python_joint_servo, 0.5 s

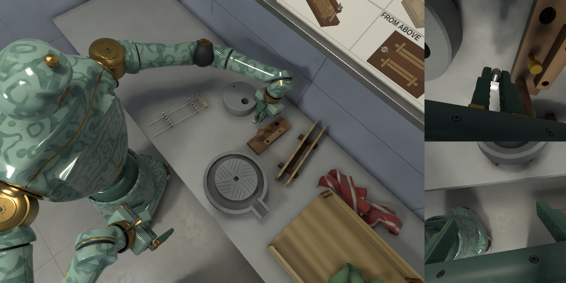R joints 82 58 -52 138 -116 95 -17, 403 -134 244, 21 50 -84, 92 -40 0, 110. L joints 84 42 -67 52 -133 117 24, 600 375 74, -13 -21 -97, 83 -56 1, 13. Torso joints 239. Base. Camera 572 -164 982, -12 38 -92, 94 34 2
right.servo_j([1.432, 1.010, -0.908, 2.412, -2.033, 1.654, -0.303])
right.gripper.move(0.110)
left.servo_j([1.462, 0.727, -1.170, 0.906, -2.328, 2.047, 0.425])
left.gripper.move(0.013)
torso.move(0.239)
base.move(0.000, 0.000, 0.000)

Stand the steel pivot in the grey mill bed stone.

right.servo_j([1.433, 1.009, -0.908, 2.411, -2.033, 1.655, -0.303])
left.servo_j([1.425, 0.926, -1.011, 1.515, -2.337, 2.057, 0.593])
left.gripper.move(0.000)
